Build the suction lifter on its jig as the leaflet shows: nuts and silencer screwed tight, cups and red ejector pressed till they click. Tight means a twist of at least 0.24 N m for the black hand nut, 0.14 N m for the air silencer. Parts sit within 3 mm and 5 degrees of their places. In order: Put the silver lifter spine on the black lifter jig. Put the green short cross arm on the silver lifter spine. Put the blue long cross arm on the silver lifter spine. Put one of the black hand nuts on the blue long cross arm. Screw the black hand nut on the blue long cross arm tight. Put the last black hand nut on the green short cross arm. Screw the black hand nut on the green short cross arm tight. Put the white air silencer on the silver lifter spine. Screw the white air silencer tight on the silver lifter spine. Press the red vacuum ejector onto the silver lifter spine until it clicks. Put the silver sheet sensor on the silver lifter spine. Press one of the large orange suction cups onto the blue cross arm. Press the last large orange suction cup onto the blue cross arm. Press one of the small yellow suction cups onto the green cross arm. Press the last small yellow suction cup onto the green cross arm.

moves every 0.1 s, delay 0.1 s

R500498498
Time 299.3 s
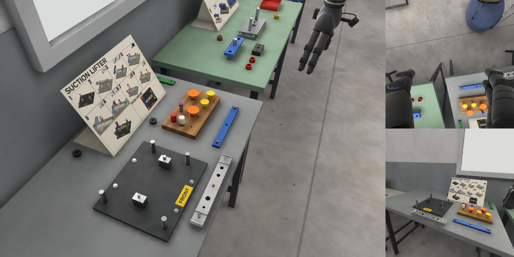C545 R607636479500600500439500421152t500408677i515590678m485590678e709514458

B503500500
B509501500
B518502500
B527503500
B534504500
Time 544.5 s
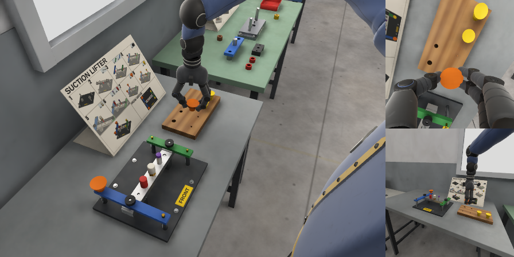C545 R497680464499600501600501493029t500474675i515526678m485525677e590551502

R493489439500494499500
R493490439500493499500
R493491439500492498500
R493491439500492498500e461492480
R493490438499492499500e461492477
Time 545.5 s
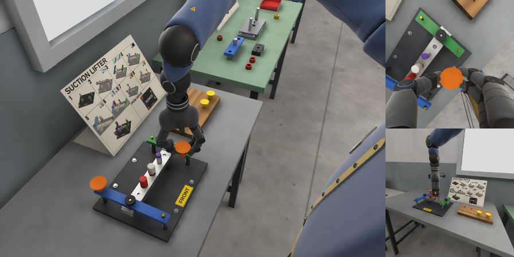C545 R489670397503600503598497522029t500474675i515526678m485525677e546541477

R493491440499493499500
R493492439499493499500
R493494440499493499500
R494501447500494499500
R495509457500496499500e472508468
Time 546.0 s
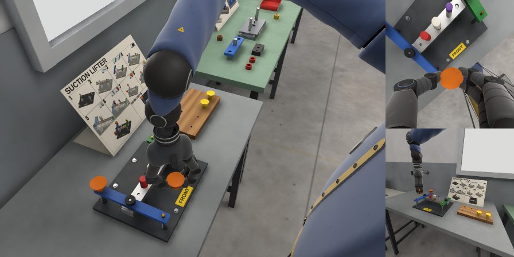C545 R485667365505600503594495534029t500474675i515526678m485525677e525539455

R497516470499497499500e480512479
R498518483499498500500
R500515493
R501510498
R501505499
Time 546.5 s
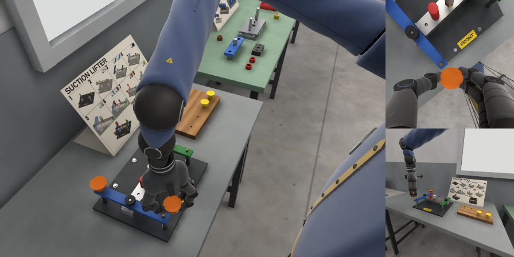C545 R484675354506600503592494538029t500474675i515526678m485525677e514544443

hold
R500500498500499500500
hold
hold
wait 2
R491502500
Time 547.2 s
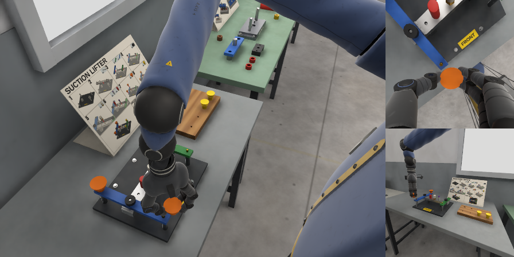C545 R484677354506600502592494539029t500474675i515526678m485525677e513545443

R482505500
R482507500
R488508500501500500500
R494508499
R498508499
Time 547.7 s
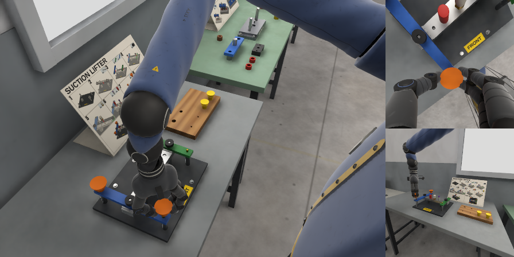C545 R477679354506600502592494539029t500474675i515526678m485525677e511548441

R500509499
R501510499
R500509499
R500508499t500522492i500479493
R500506499
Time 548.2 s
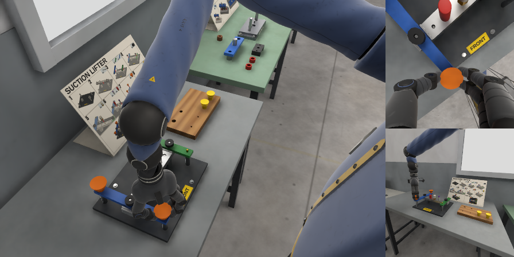C545 R476685354506600503592493539029t500474675i515526678m485525677e510552441

hold
hold
R500502499t500523491i500481494
R500499499
R500498499
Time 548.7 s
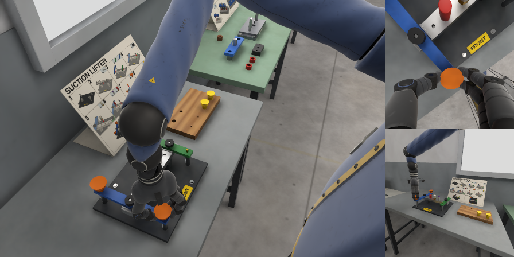C545 R476685354506600503592493539029t500475675i515526677m485525677e510552441

R501497499
R501496499
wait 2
R500499499t500517494i500486496m500486496
R500500499t500506498i500495499m500495499
Rt500499500i500501500m500501500
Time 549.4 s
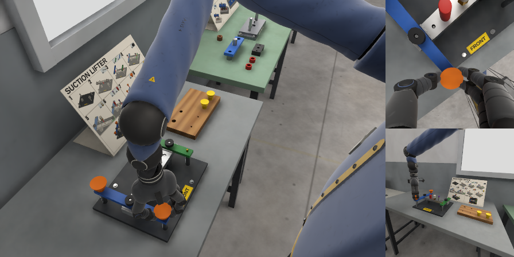C545 R476685354506600503592493539029t500475675i515526678m485525677e510552441

Rt500498500i500502500m500502500
Rt500497500i500503500m500503500
Rt500496500i500504500m500504500
Rt500491500i500509500m500510500
Rt500492501i500507500m500510500
Rt500494501m500506500
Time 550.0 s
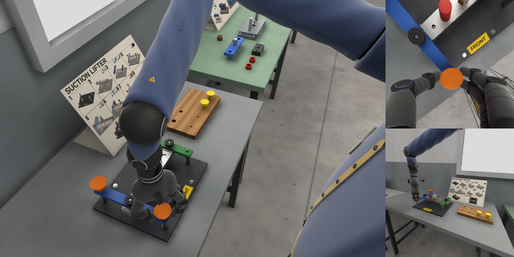C545 R476685354506600503592494539038t500469676i515531678m485530678e510552441

hold
hold
Rt500499500m500499500
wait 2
R500493498
R501485499
R502473503e509480504
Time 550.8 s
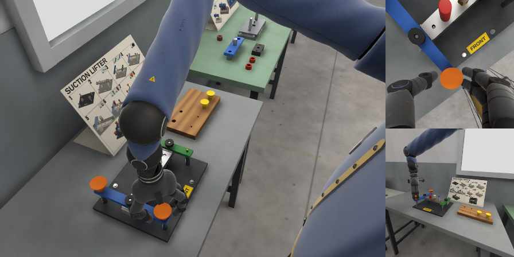C545 R476684354506600503592494539053t500462677i515537678m485537678e510551441

R502464508500501500500t500504500i500496500m500496500e515473509
R505463519t500505500i500495500m500495500
R509469532500501500500t500505500i500495500
R512480545500502500500t500506498i500496499m500496499
R514492554500503500500t500501500i500499500m500499500
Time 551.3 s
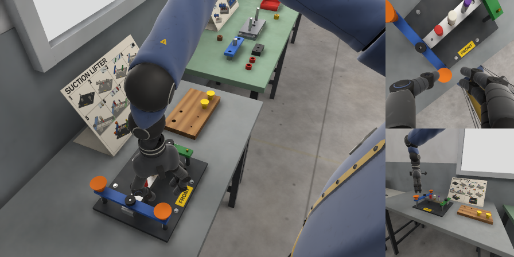C545 R479667363505600503593494538044t500466677i515533678m485533678e520538449

R515499557500503500500e539499542
R515501556500503500500e540500540
R515502555501503500500e541501538
R515503556501503501500e543505537
R515503556501503501500e544505535
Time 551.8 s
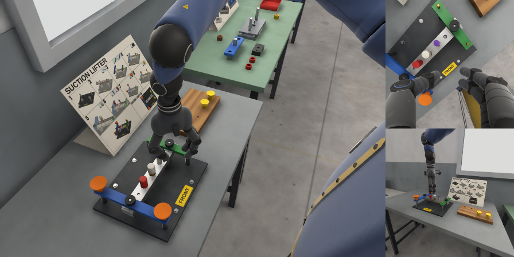C545 R486666395504600502595495532042t500467677i515532678m485532678e543537472

R515503557500504500500e545504532
R515503557500504500500
R515503557501503501500
R515502557501503501500
R515502556501504501500e545506521
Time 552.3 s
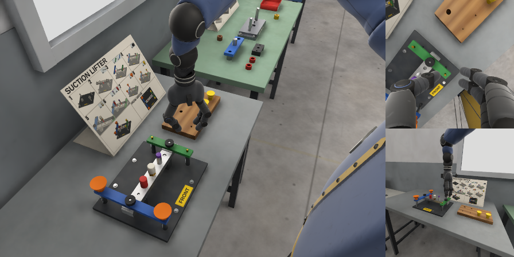C545 R495669428503600501596497526042t500467677i515532678m485532678e568540491

R515502556501504501500e543506518
R514502556501503501500e543507517
R515503556501503501500e540508514
R515504556501503501500e537509512
R515506556500503500500e534510511
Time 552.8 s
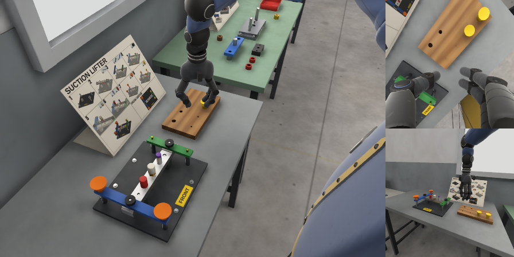C545 R502670457501600501598499520042t500467677i515532678m485532678e593543501

R514509554500503500500e531512510
R512516545501503501500e522515508
R509523534
R505526520
R502525508501501500500
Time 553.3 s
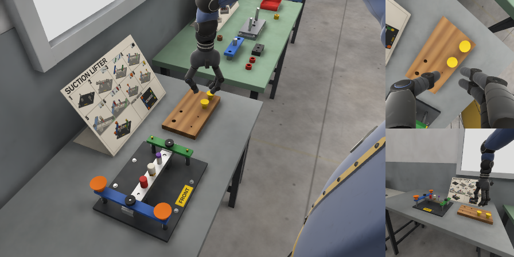C545 R510679488500600500599500515042t500467677i515532678m485532678e607550506

R501518501
R501511499501501501500
R501505498
R501502498
hold
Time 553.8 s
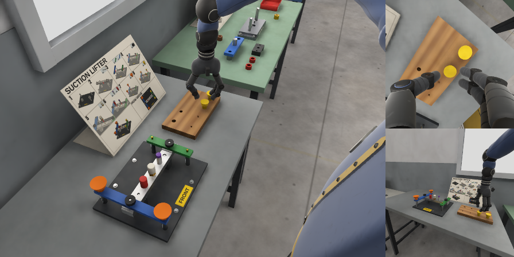C545 R510688491500600500599500514042t500467677i515532678m485532678e607556507

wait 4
R500498498
hold
hold
hold
R500506498t500502500i500499500m500499500
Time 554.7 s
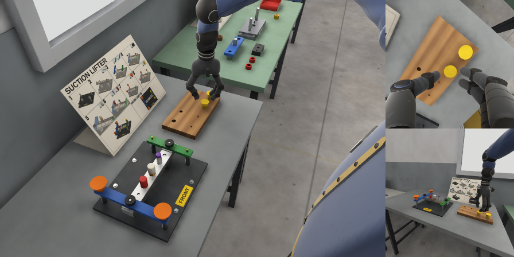C545 R510689491500600501599500514042t500467677i515532678m485532678e607556507

R500514498t500506498i500496499m500496499e498516503
R500517499t500502500i500498500m500498500e499524504
R500515499t500506498i500495499m500495499e501521504
R501512498t500498501i500500501m500500501
R501508498
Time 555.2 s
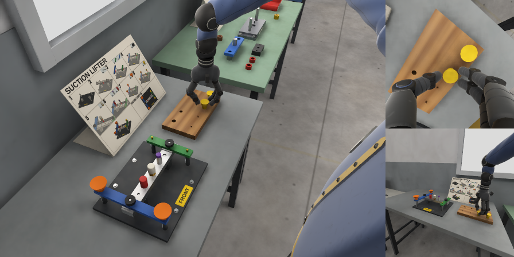C545 R510697491500600500599500513033t500472675i515528677m485528677e606563508

R500503498
hold
Rt500504500i500495500m500495500
Rt500505500i500494500m500494500
Rt500505500i500494500m500494500
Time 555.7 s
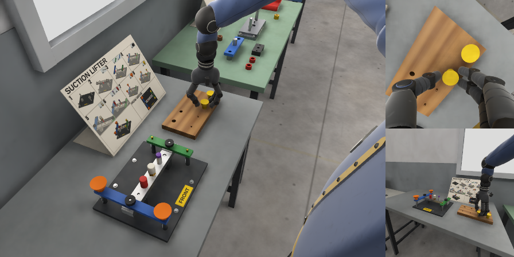C545 R510698491500600501599500514034t500471677i515527678m485527678e606565509

Rt500505500i500494500m500494500
Rt500505500i500494500m500494500
Rt500505500i500494500m500494500
Rt500502500i500494500m500494500
Rt500504499i500496499m500496499
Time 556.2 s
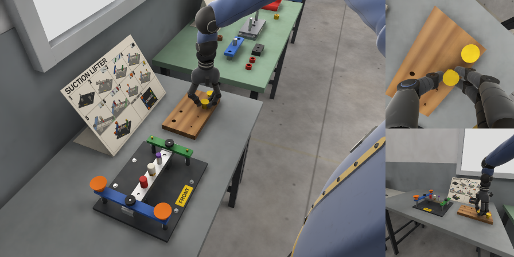C545 R510698491500600501599500514020t500477677i515519679m485519679e606565509

Rt500514495i500490496m500490496
Rt500523490i500483493m500484493
Rt500525488i500481491m500482492
Rt500525489i500480492m500481492
Ri500480492
hold
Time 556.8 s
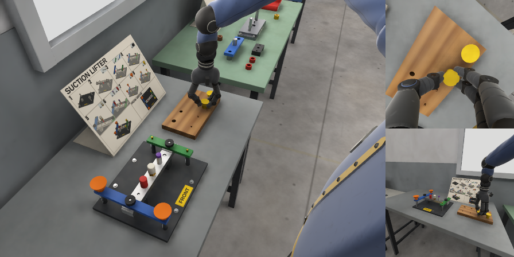C545 R510698491500600501599500514015t500480676i515518678m485517678e606565509

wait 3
R500493498
R501487498
R501483499
R500483499
R499488499
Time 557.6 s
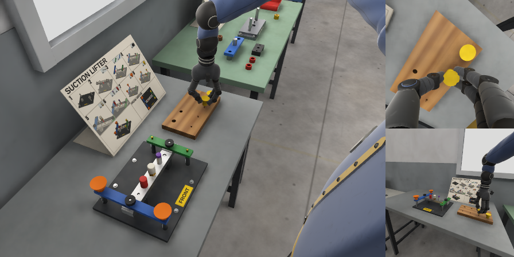C545 R510693491499600501599501513015t500480676i515518678m485517678e607563509

hold
hold
hold
R500497493500499500500
R499494485500498500500
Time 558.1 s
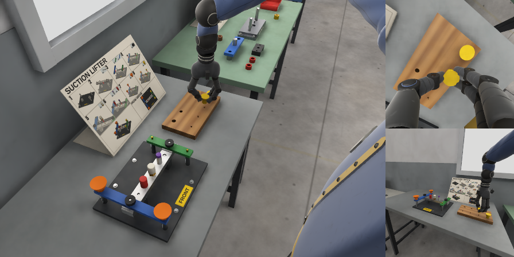C545 R510692490500600500599500514015t500480676i515518678m485517678e608561508

R496491474501497499500
R494488463501495499500e483492496
R493486453500493499500e479490494
R492484447500492499500e475490493
R492483444500491498500e469491491
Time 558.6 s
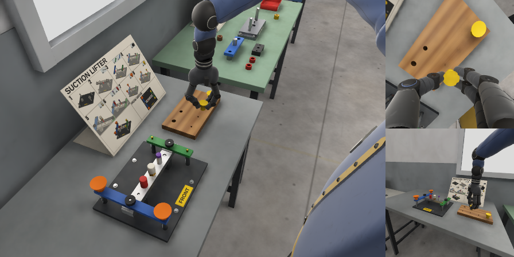C545 R507686472501600501597499523015t500480676i515518678m485517678e600557506

R492483444500490498500e467489489
R492484444500489498500e466488488
R491483443499489498500e466488487
R491483443499490498500e463489484
R492485446500491498500e463491483
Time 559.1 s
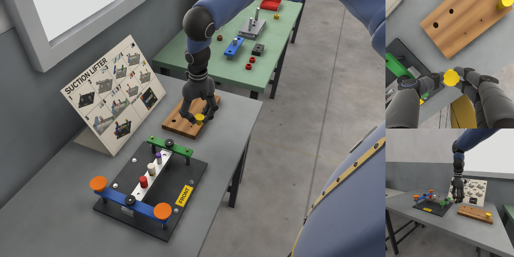C545 R503678441503600502591496542015t500480676i515518678m485517678e581550499

R493489452500493499500e468493484
R495493459499494499500e473496486
R497498472499496499500
R498502482
R499505490
